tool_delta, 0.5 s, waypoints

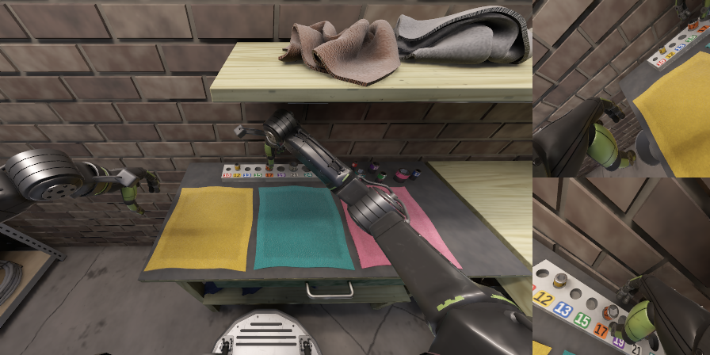R 17 413 498, -1 100 0, 0 0 100, 41, tips 15 19 124, 24 75 125, 6 75 125, -10 40 66, -22 39 59. L -327 390 304, -1 100 0, 0 0 -100, 60, tips 15 -9 124, 24 -84 125, 6 -84 125, -10 -40 66, -22 -39 60. Base. Head 0 45. Camera 1278, 0 71 71, 100 0 0

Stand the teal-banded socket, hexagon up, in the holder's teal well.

R304476486501500500508t500496500i500505500m500504500r500500500l500500500 L500500500500500500501t500500500i500500500m500500500r500500500l500500500 B500500500 E500500
